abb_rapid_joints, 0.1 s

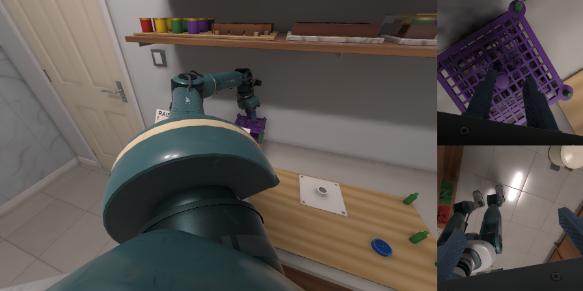R joints 10 131 22 115 -38 97 -147, 284 -304 478, 0 0 -100, 0 -100 0, 110. L joints 76 91 -82 54 -77 66 -24, 364 751 201, 34 8 -94, 25 -97 1, 33. Torso joints 487. Base. Head 77 38. Camera 48 84 588, 18 77 -62, 97 -22 0
T_ROB_R: MoveAbsJ [10.3,131.3,22.2,115.2,-38.4,97.2,-146.5], vmax, fine, tool0;
T_ROB_R: g_MoveTo 110.0;
T_ROB_L: MoveAbsJ [75.9,90.6,-82.3,54.0,-77.4,66.3,-24.3], vmax, fine, tool0;
T_ROB_L: g_MoveTo 32.5;
Set_torso [487.4];
Set_base [0.0,0.0,0.0];
Set_head [77.1,38.0];

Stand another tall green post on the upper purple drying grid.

T_ROB_L: MoveAbsJ [75.6,92.8,-81.2,65.5,-81.4,64.3,-14.1], vmax, fine, tool0;
Set_head [77.0,38.0];
